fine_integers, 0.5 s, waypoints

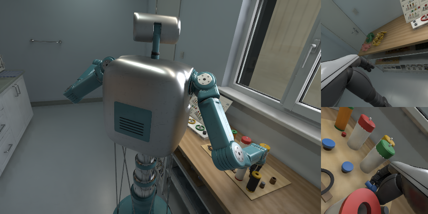R 181 -590 51, 0 -1 -100, 82 -57 0, 13, tips 15 30 125, 24 60 125, 6 57 126. L 329 482 281, 0 0 -100, -100 0 0, 96, tips 15 12 123, 21 -106 124, 4 -106 125. Base. Camera -682 -318 741, 85 32 -43, 39 -92 8
18115,-58989,5114,27742,14589,-99,1314,1498,3019,12493,2388,5969,12511,598,5697,12576,32904,48190,28121,22212,-22214,-3,9600,1514,1196,12310,2121,-10564,12425,411,-10618,12530,0,0,0

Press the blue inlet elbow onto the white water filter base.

19418,-56578,11606,27732,14598,-100,0,1619,4541,12126,2306,5430,12356,609,5189,12251,32895,48232,28146,22208,-22215,-4,9600,1514,1196,12310,2121,-10564,12425,411,-10618,12530,-1,-1,0
